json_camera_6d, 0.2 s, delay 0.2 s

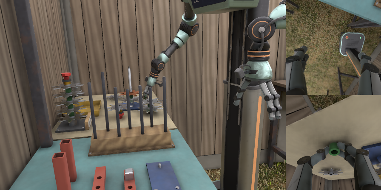R 21 10 1533, -33 89 31, -19 26 -95, 17, tips 0 -17 145, 12 17 146, -12 17 146. L 349 38 700, 5 96 26, -36 -22 91, 126, tips 0 75 145, 12 -74 147, -12 -74 147. Base. Camera 422, -5 -97 -25
{"right": {"position": [0.021, 0.010, 1.533], "rotation": [0.925, 0.371, -0.087, -0.193, 0.262, -0.946], "gripper": 0.017, "thumb": [0.000, -0.017, 0.145], "index": [0.012, 0.017, 0.146], "middle": [-0.012, 0.017, 0.146]}, "left": {"position": [0.349, 0.038, 0.700], "rotation": [-0.933, 0.139, -0.333, -0.357, -0.223, 0.907], "gripper": 0.126, "thumb": [0.000, 0.075, 0.145], "index": [0.012, -0.074, 0.147], "middle": [-0.012, -0.074, 0.147]}, "base": [0.000, 0.000, 0.000]}

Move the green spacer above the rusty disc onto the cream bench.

{"right": {"position": [0.020, 0.000, 1.530], "rotation": [0.925, 0.370, -0.084, -0.190, 0.261, -0.946], "gripper": 0.025, "thumb": [0.000, -0.022, 0.144], "index": [0.012, 0.022, 0.146], "middle": [-0.012, 0.022, 0.146]}, "left": {"position": [0.349, 0.038, 0.700], "rotation": [-0.933, 0.140, -0.333, -0.357, -0.224, 0.907], "gripper": 0.126, "thumb": [0.000, 0.075, 0.145], "index": [0.012, -0.074, 0.147], "middle": [-0.012, -0.074, 0.147]}, "base": [0.000, 0.000, 0.000]}
